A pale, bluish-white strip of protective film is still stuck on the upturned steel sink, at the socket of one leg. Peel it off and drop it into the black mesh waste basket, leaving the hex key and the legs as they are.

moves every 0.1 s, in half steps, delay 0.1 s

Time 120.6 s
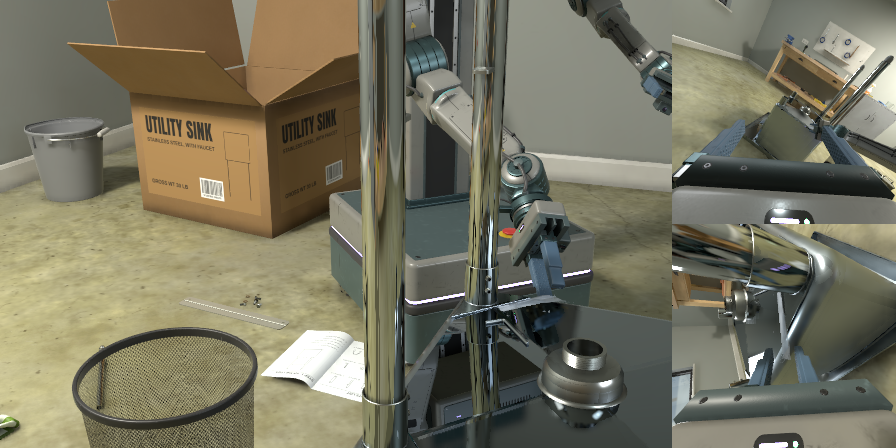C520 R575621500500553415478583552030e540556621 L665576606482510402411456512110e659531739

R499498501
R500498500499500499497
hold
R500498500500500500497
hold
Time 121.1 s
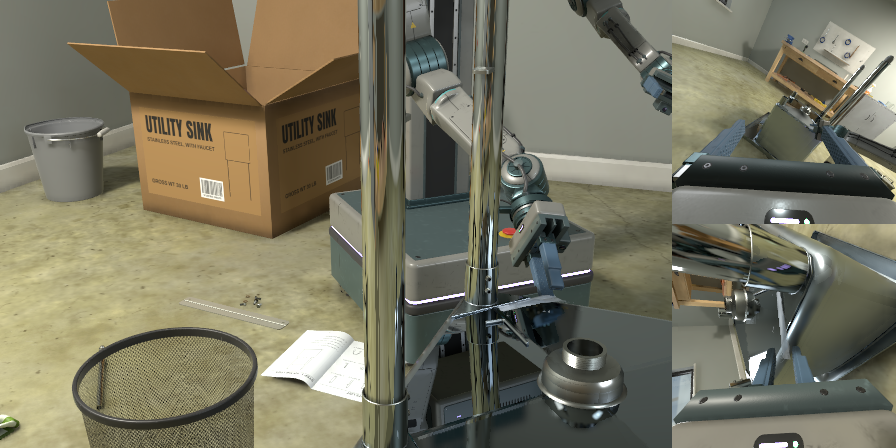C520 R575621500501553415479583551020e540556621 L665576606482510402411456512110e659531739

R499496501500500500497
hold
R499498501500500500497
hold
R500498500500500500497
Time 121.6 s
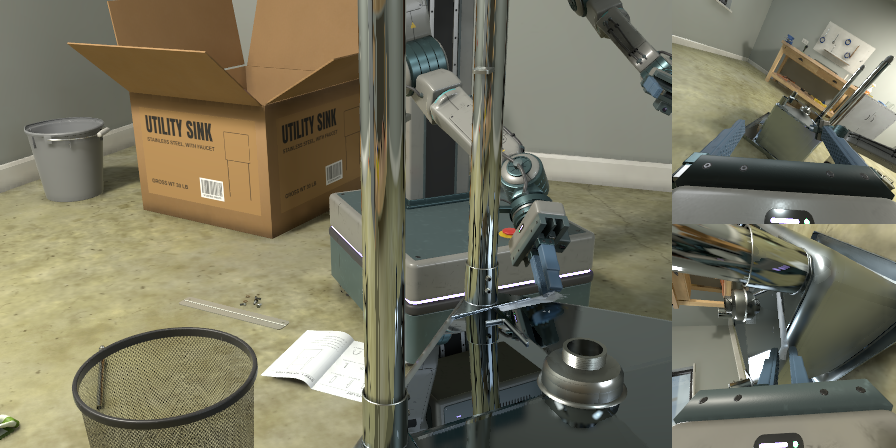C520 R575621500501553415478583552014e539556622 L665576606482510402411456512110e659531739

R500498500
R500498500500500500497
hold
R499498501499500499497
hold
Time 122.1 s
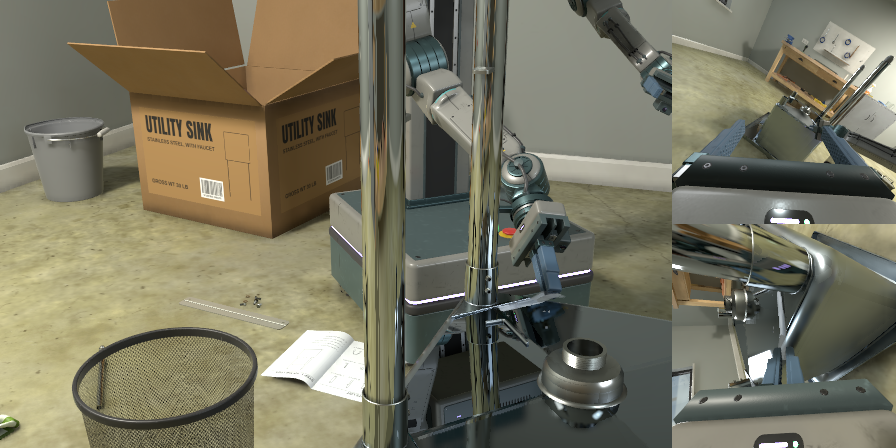C520 R575621500500553415478583552005e540556621 L665576606482510402411456512110e659531739

hold
R499498499
hold
R499498499501500501508
hold
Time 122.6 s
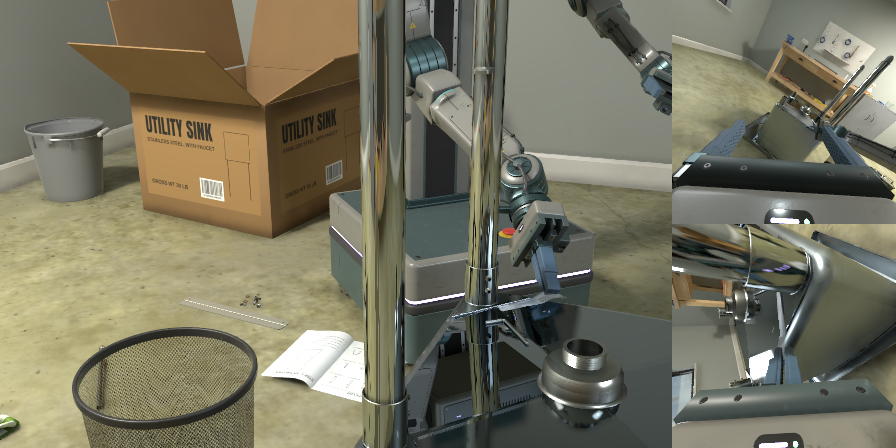C520 R575621500501552415479583551003e539556622 L665576606482510402411456512110e659531739

hold
hold
hold
R503478503499494499500
R507458507499488499500
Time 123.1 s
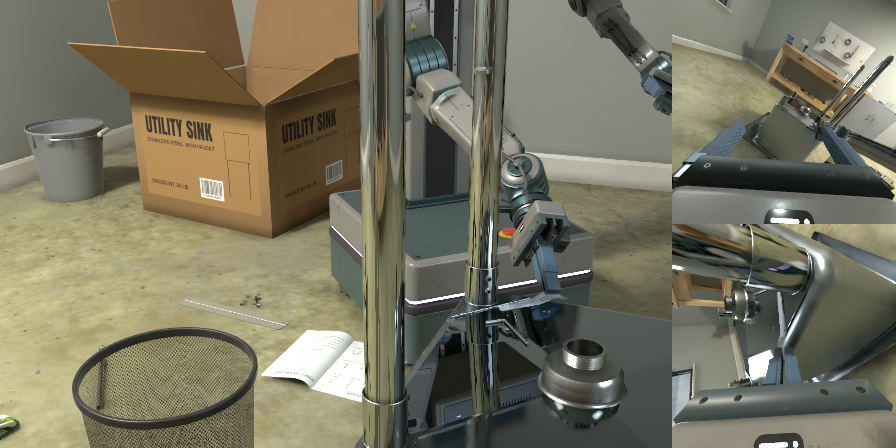C520 R575621500501553415478583551003e540556622 L665576606482510402411456512110e659531739

R509438516499480499500
R510432526499476496508
R507434534499476496500
R506444538497478494500
R505464528499484496500
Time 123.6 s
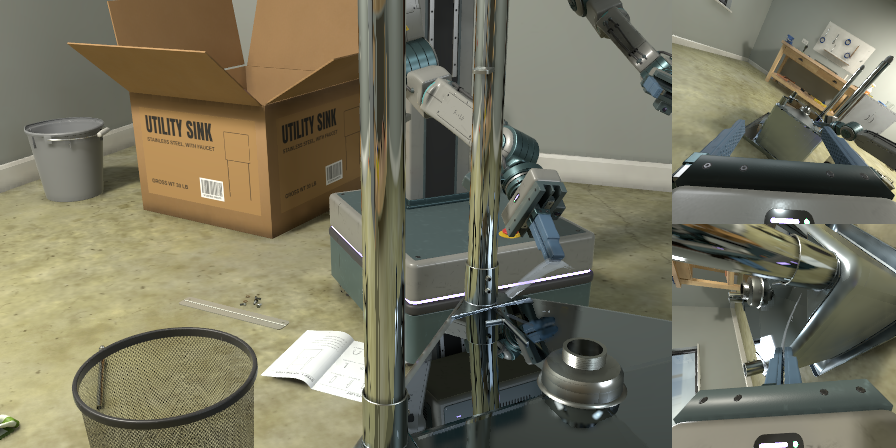C520 R577608505515552416472584547002e536557631 L665576606482510402411456512110e659531739

R502482514
hold
R499498501
hold
hold
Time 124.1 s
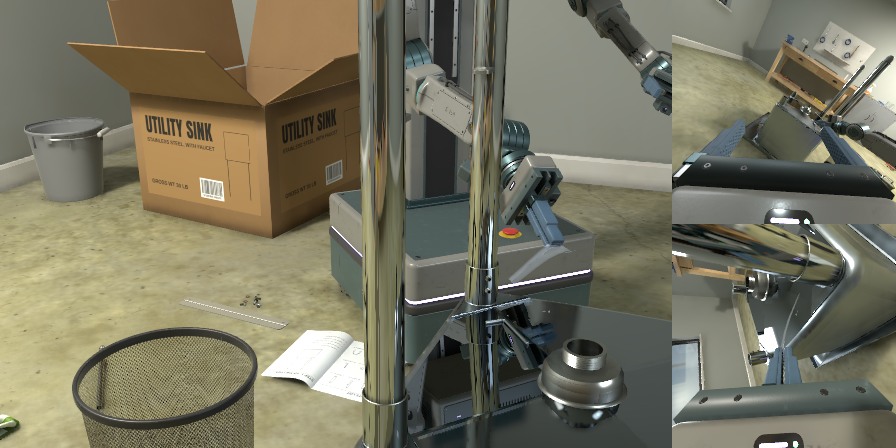C520 R578605508520552417471584546002e535558636 L665576606482510402411456512110e659531739

hold
hold
R486496535
R471496568501500499500
R447496593503504497500
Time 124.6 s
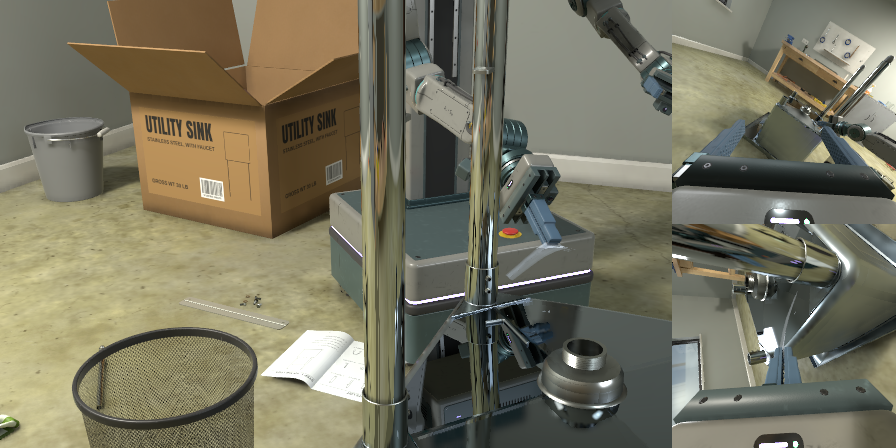C520 R576605511520552417471584546001e534558637 L665576605482510402411456512110e659531739

R427494592503510497500
R403496572503520497500
R384498545503528497500
R372500518504536496500
R366502500503540494500
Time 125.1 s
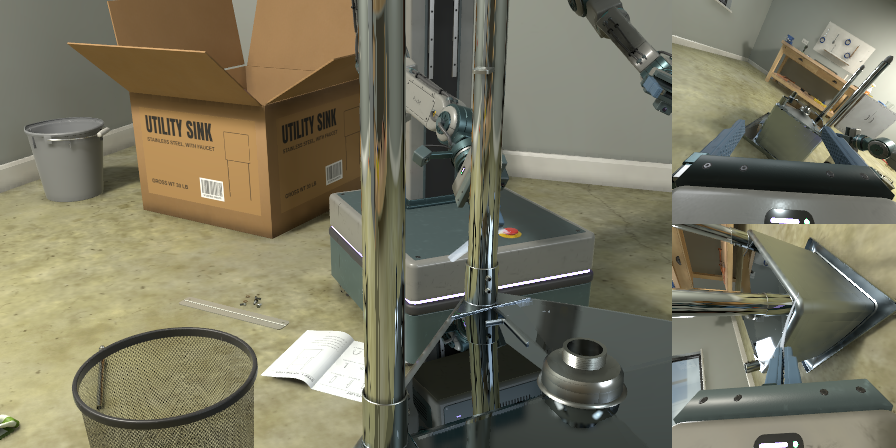C520 R557605527511554416479583551001e525557656 L665576606482510402411456512110e659531739

R365502487502538496500
R366504480503536497500
R369506474503532497500
R372508469503530497500
R377512462500524497500
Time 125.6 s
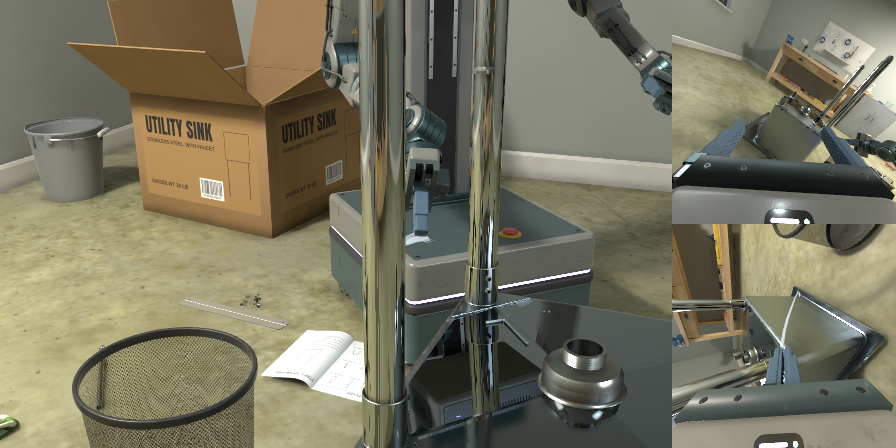C520 R527606524489556418497583556001e507558654 L665576606482510402411456512110e659531739

R378514458500522497500
R378516455501518499500
R380516453501518499500
R381514452500516500500
R383516453500516497500
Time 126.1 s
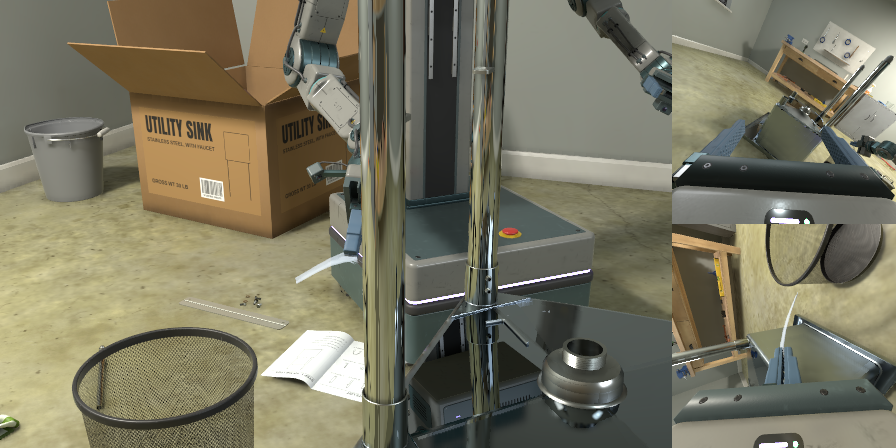C520 R500610513478557421507582557001e487556642 L665576606482510402411456512110e659531739

R383516453500516497500
R383516451500516497500
R383518453501516499500
R383520453500516500500
R388530456499516499500
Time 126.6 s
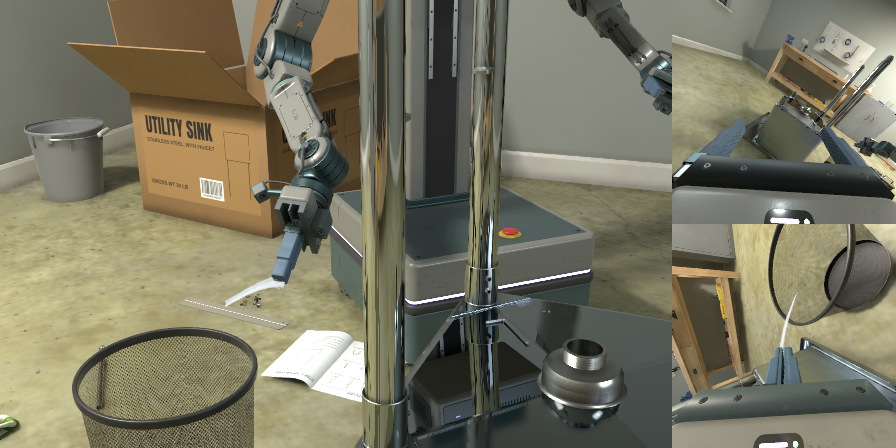C520 R474614503469557424516582555001e474551629 L665576606482510402411456512110e659531739

R393540458499516499500
R404552461500514497500
R409558464500512497500
R422558469500510497500
R433552475500510500500
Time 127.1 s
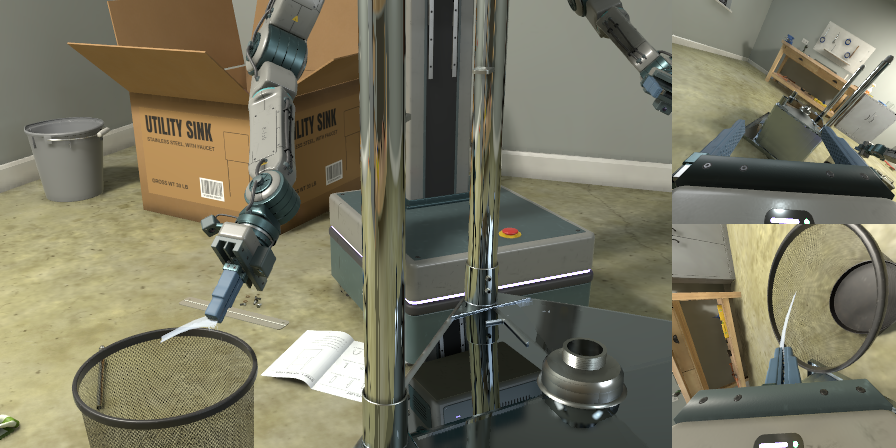C520 R451625493462557427523582553001e472548613 L665576606482510402411456512110e659531739

R458534484500506500500
R482516495
hold
hold
hold
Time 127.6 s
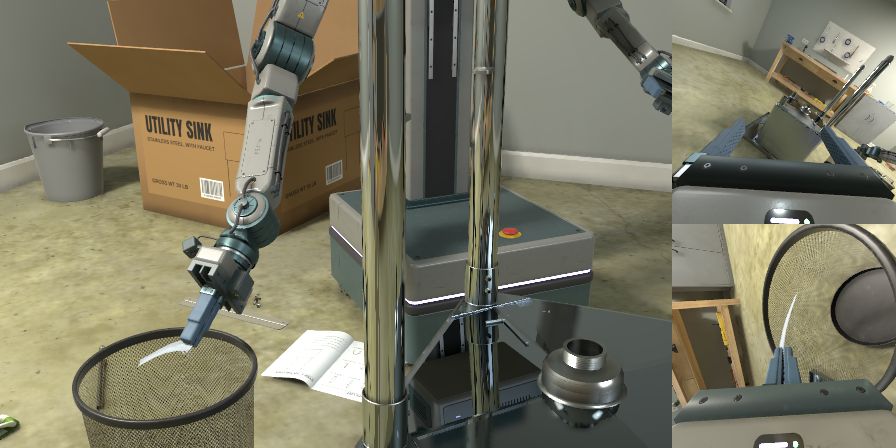C520 R444631490460557428525582552001e476546602 L665576606482510402411456512110e659531739

hold
hold
R503496500
hold
hold
hold
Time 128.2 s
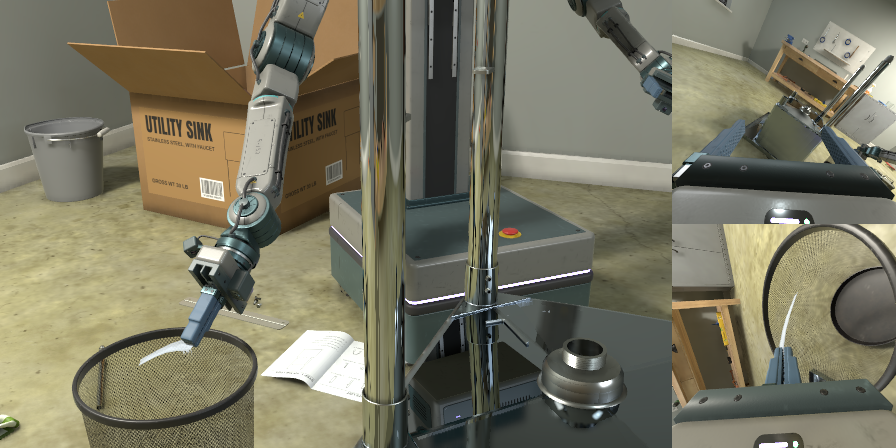C520 R444631490460557429525582552001e476546602 L665576606482510402411456512110e659531739

R500496500500500500540
R500496500500500500540
R499496501500500500540
R499498501500500500540
R500498503500500500528
hold
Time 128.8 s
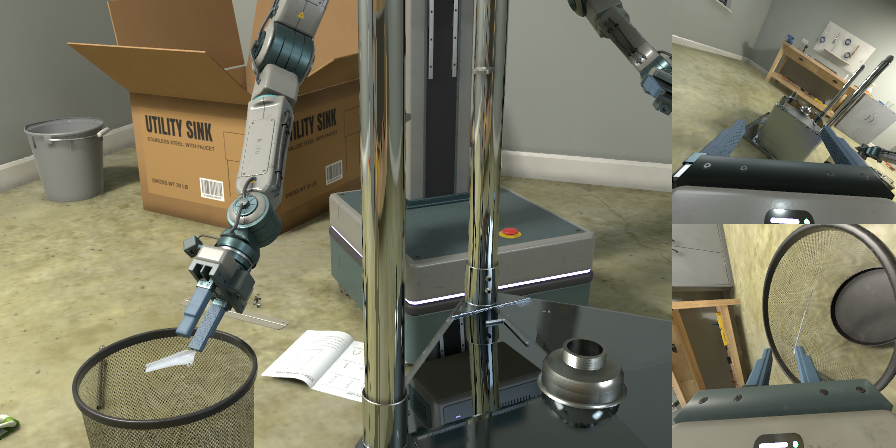C520 R444631490460557429525582552041e476546602 L665576606482510402411456512110e659531739

hold
R500496500
hold
hold
hold
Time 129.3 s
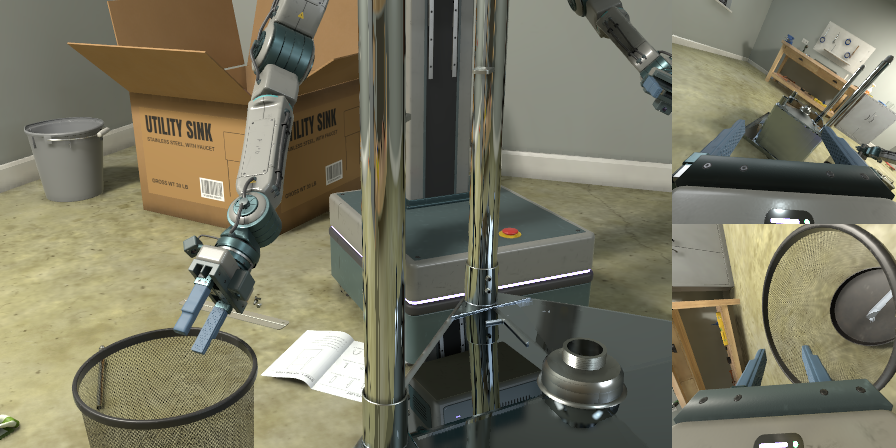C520 R444631491460558429525582552050e476546602 L665576606482510402411456512110e659531739

hold
R508472514500500500509
R516448529500500500521
R522426545
R527418549500500500530
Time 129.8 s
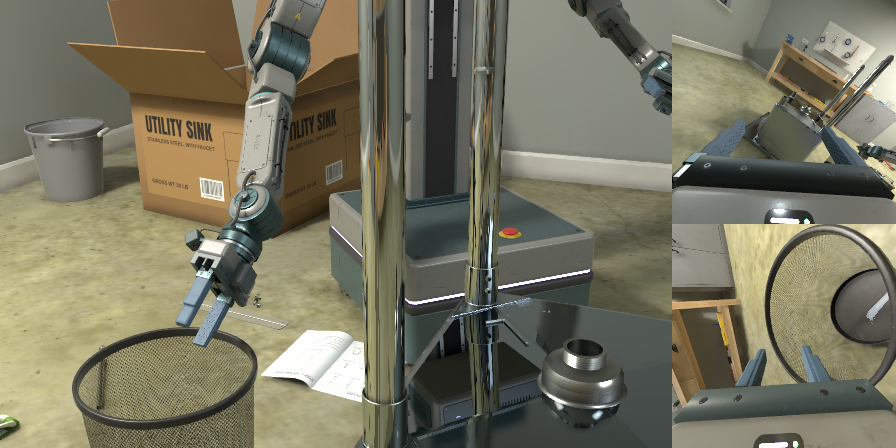C520 R445627493460558429525582552050e473547608 L665576605482510402411456512110e659531739

R528422548
R525430542
R517452528
hold
hold
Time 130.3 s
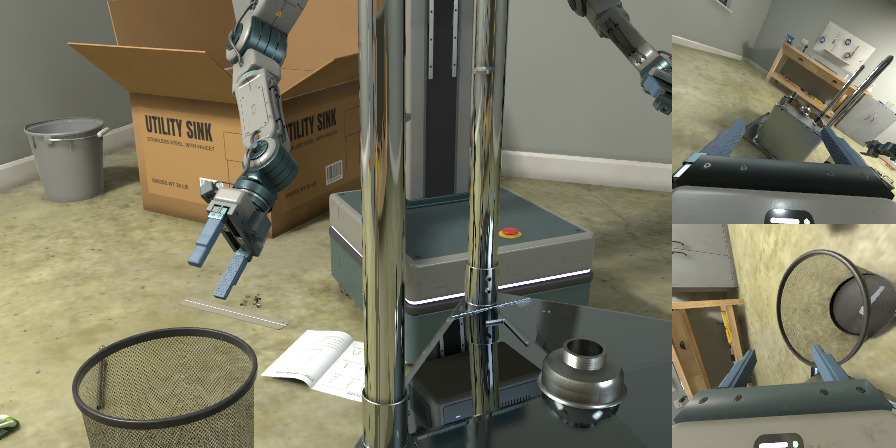C520 R451612502460558429525581552080e462545624 L665576606482510402411456512110e659531739

hold
hold
hold
hold
hold
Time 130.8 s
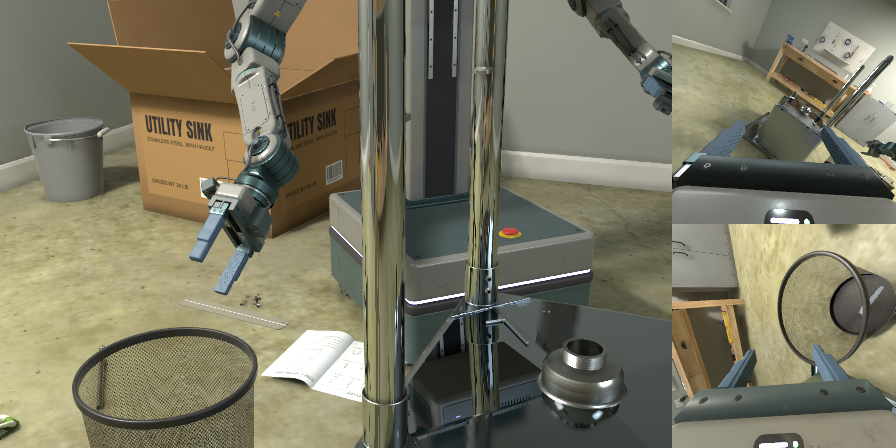C520 R451611502460558429525582552080e461544624 L665576606482510402411456512110e659531739

hold
hold
hold
hold
hold
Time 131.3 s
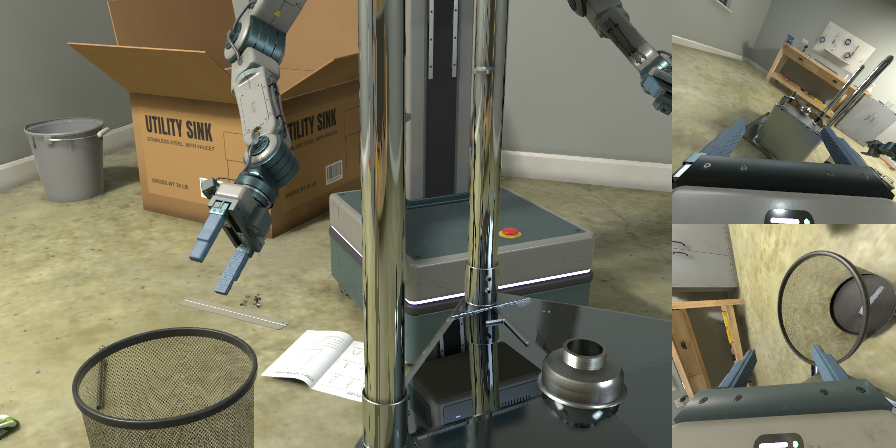C520 R451611502460558429525582552080e461544624 L665576606482510402411456512110e659531739

done
